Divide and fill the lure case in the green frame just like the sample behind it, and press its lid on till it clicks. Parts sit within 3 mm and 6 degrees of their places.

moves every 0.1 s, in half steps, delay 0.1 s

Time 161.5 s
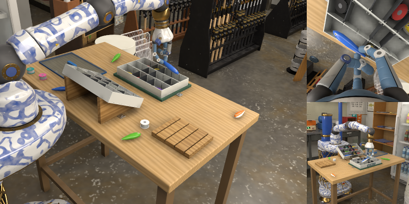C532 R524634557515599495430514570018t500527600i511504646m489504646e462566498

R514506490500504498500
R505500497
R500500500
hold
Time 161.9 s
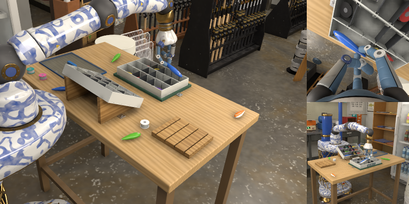C532 R525634556515599495431514571018t500527601i511504646m489504646e462567498

R500502500
R502512498499498504500
R503524496499498506500
R505534497499498506500
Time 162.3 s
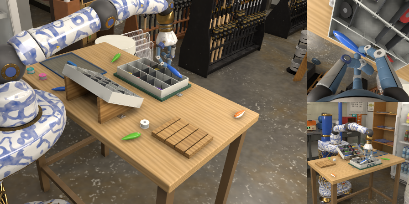C532 R525637556513599494430513570018t500527600i511504646m489504646e463570498

R502532498
R500530498
R500522498
R502514498
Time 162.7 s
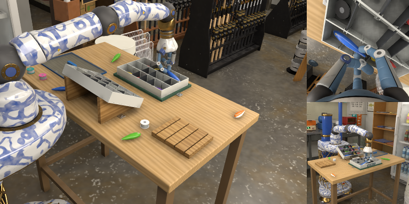C532 R526643555512599494429512570018t500527601i511504646m489504646e464574499

R502510500
R500504500
hold
hold
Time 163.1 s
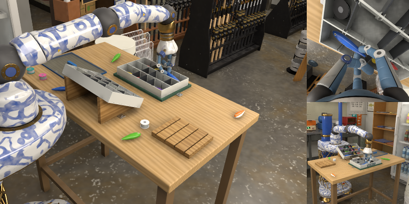C532 R526644555512599494429512570018t500527600i511504646m489504646e464574499

hold
Rt500500499i504503500m496503500
hold
Rm496503499
Rt500500501i505502499m495502499
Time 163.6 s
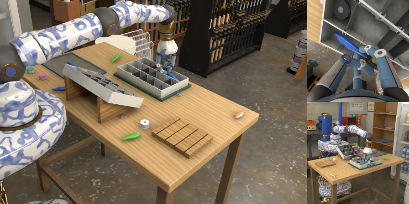C532 R526644555512599494429512570021t500528600i512505645m487506646e464574499

hold
Rt500500498i506501500m493502501
Ri510503503m491504503
Ri511503504m491503503
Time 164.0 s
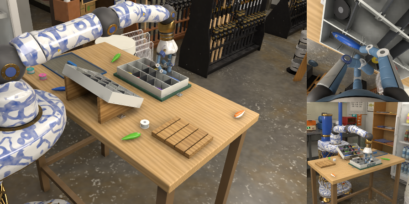C532 R526644555512599494429512570024t500527598i514506644m484507644e464574499

Rm493502503
hold
hold
R500492500
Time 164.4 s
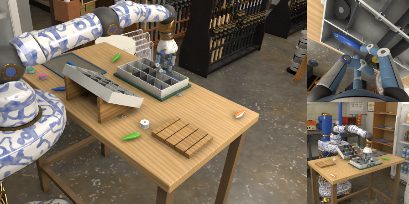C532 R526644555512599495429512570025t500527598i515507644m484508645e464574498

R500480500
R500468500t500500503i500501501m501500501
R500464500i495500500
R500476500t500501504i495500500m504500500
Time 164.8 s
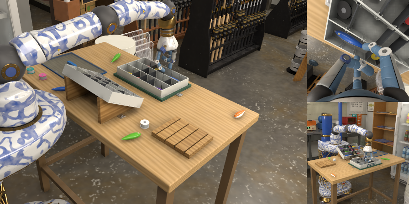C532 R526637555512599494429512570029t500528601i518508647m482508647e464573499

R500490500i497501500
Ri499501500m501501500
hold
B500501500
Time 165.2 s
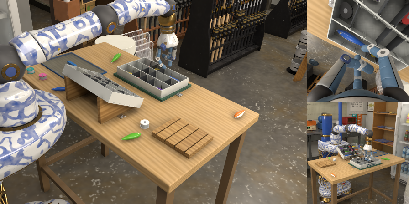C532 R526637555512599494429512570028t500528603i517509647m483509647e463572499

B500508499
B500520497
B500532495
B500536495
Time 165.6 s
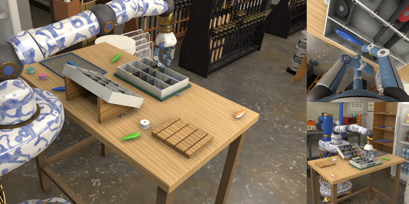C532 R522637559512599494430512570029t500529603i517509647m483509647e458573503

B500531496
B500518498
hold
hold
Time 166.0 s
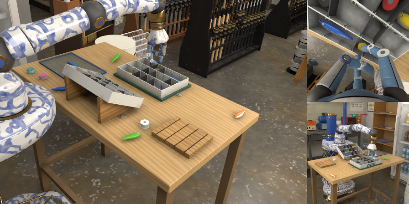C532 R516637564512599494430512571028t500529603i517509647m483509647e453573509

hold
hold
hold
hold
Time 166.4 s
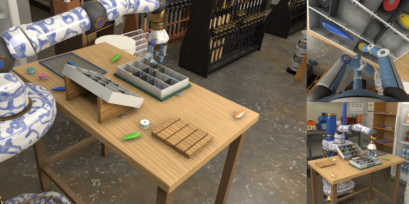C532 R516637564512599494430512571029t500529603i517509647m483509647e453573509

hold
R496478485502518500500
R492458467504540499500
R486458442506558499500
R482476425508568499500
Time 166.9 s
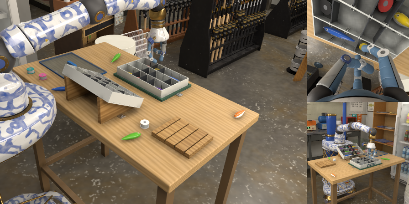C532 R515631560512599494445511583029t500529603i517509647m483509647e453558502

R481488419508574499500
R481494421508576499500
R482500429508578501500
R483500433508578501500
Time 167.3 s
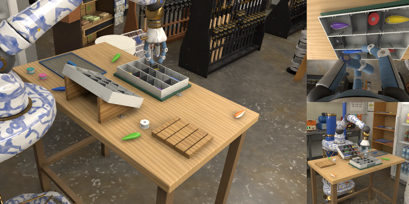C532 R511629543510599495497505600028t500529603i517509647m483509647e448540491

R484500437506576501500
R486500440506576501500
R488500440506576501500
R488498442506576499500
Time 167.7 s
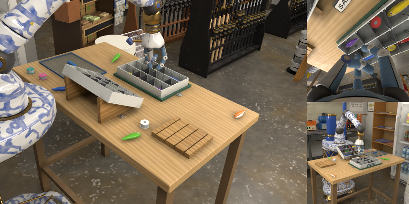C532 R508629530508600496551500586029t500529603i517509647m483509647e444532486

R486498444506576499500
R485500445506578501500
R487500446504578501500
R489500446504576501500
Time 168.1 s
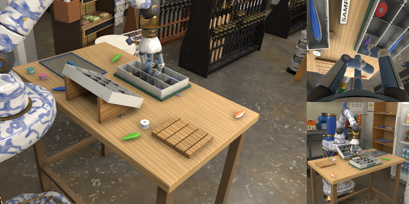C532 R505629517507600496590496544028t500528603i517509647m483509647e439527483

R489500446504576501500
R489500446504576501500
R487500446504576501500
R487500446504576501500
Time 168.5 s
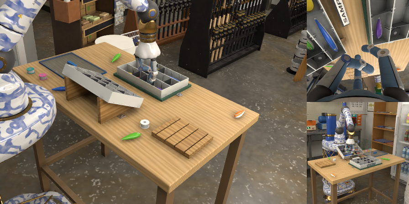C532 R502629506505600497599495489029t500529602i517509647m483509647e435523481

R489498448504576501500
R489500448502576500500
R487500446502576500500
R487500446502576500500
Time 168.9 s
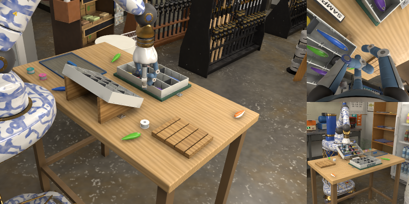C532 R499629493503600497573496432028t500529603i517509647m483509647e432520479

R487498446502578502500
R488500444502578502500
R488500442500576500500
R488500442500576500500
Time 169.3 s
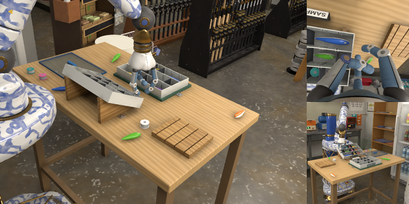C532 R497629483501600498531498405029t500529603i517509647m483509647e430519477

R486500442500576502500
R486502440500576502500
R487504436500576500500
R485506433500576500500
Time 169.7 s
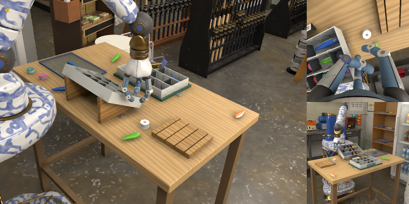C532 R494630470500600498475498403029t500529603i517509647m483509647e429518476

R484512429500576502500
R484520427500576502500
R484536429498574502500
R487548436498568502500
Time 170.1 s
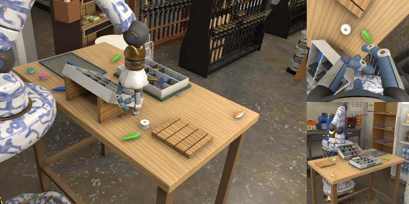C532 R490634453498600499422498437028t500529603i517509647m483509647e433519475

R490554458498552502500
R497548479498532500500
R499528494498514500500
hold
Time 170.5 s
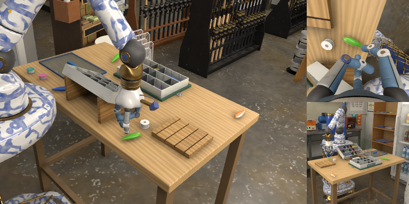C532 R489643447497600499408497460029t500529603i517509647m483509647e440524476

R498500502500500500500
hold
hold
hold
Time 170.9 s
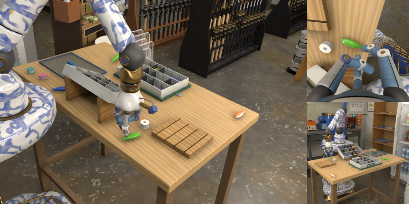C532 R488644447497600498408496460028t500529603i517509647m483509647e440524476

Ri503502500m497502500
hold
hold
hold
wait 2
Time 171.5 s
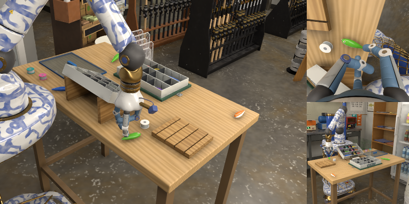C532 R488644447497600498408497460033t500529603i519511647m480511647e439524476

hold
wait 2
R502516502500488500500
R503530506500478500500
R501534504500484500500
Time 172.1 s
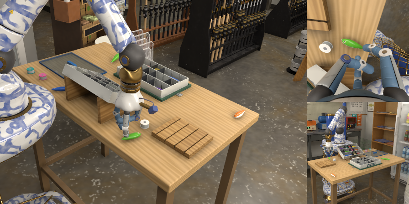C532 R489646448497600498411496455033t500529602i520511647m480511647e441525476

R500530502
R500522500
R500516498t500500499
hold
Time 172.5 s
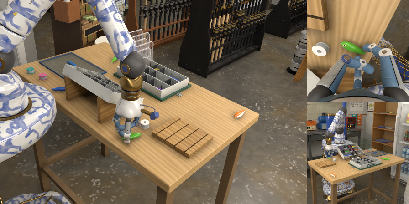C532 R489652448497600498413496451033t500529602i519511647m480511647e445528476

R500504500
Rt500500501m500502500
Ri502502501
Rm500503500
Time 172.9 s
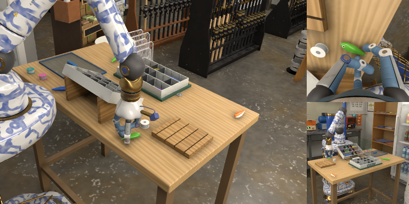C532 R489652448497600498413496451033t500529603i519511646m480511646e445528476

R500500500t500500499i503503501
R500496502
Rm500501501
Rt500500501i501500501m500499501
R500498498i499498500m500498500
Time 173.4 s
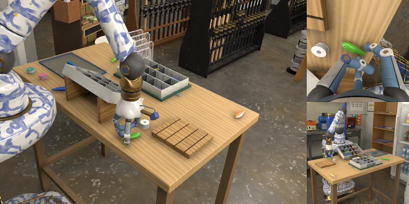C532 R489652448497600498413496451036t500529602i522514647m480514647e444528476

Ri498498499
hold
Rt500500499
hold
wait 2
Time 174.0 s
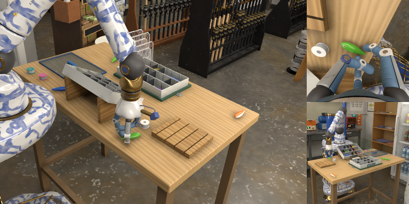C532 R489651448497600498413496451034t500529602i520512646m480512647e444527476

Rt500500501
hold
hold
Rt500500499
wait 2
R500502500t500500501
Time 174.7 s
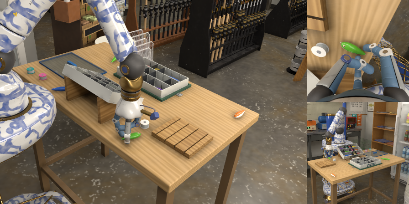C532 R489652448497600498413496451034t500529602i520512646m480512647e444527476

hold
hold
hold
Rt500500499
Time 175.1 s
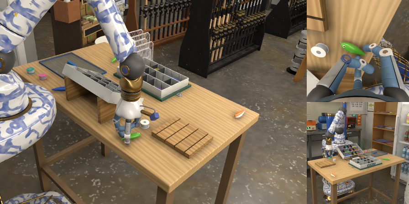C532 R489652448497600498413496451034t500529602i520512646m480512647e444528476

hold
hold
R500498500
Rt500500501
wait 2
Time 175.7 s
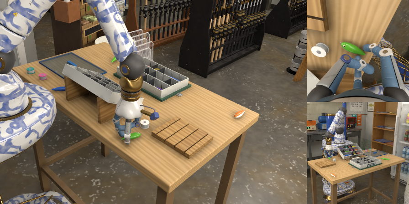C532 R489652448497600498413496451034t500529603i520512646m480512647e444527476

Rt500500499
Ri497498501m503498501
hold
Rt500500501
Ri497498500m504498500
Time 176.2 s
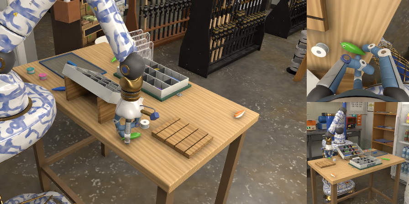C532 R489652448497600498413496451030t500529602i517510647m483510648e444527476

Ri496498500m504497499
Ri496498499m505497499
Rt500500499i495497499m505497498
Ri495497498m505497498
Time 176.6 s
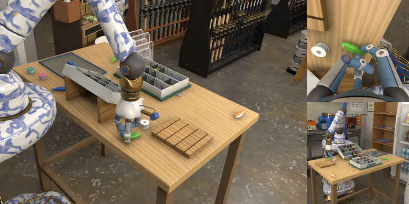C532 R489652448497600498413496451023t500529602i514507647m487507647e444527476

Rm505497498
Ri495498498m506498498
Rm505499498
hold
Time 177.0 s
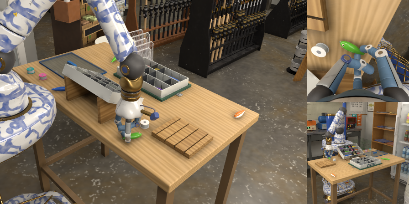C532 R489652448497600498413496451021t500529602i513506647m488505646e444527476

Rt500499499
R500498500t500499500
R500494500
R498484500
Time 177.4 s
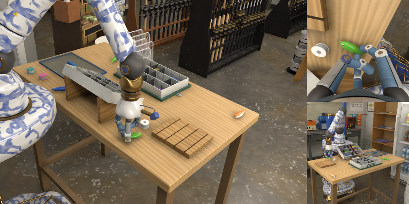C532 R489651448497600498413496451021t500528602i513506647m488505646e444527476

R498472500
R501458504502488500500
R504442513506466503500
R507438525508446503500
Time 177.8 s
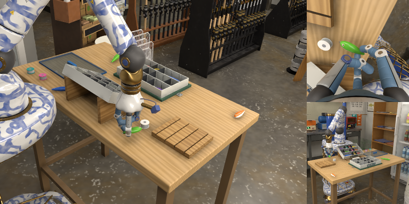C532 R489642449497600500419497442021t500528602i513506647m488505646e439523474

R511444540508434503500
R514458548510432501500
R515470551510432501500
R515478551512430500500
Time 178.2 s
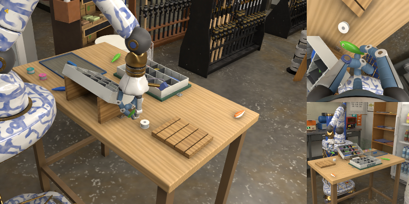C532 R492632460494600504462502407021t500528602i513506647m488505646e434519472

R513484552512430500500
R513486550512432500500
R514490548512432498500
R514494546515432496500
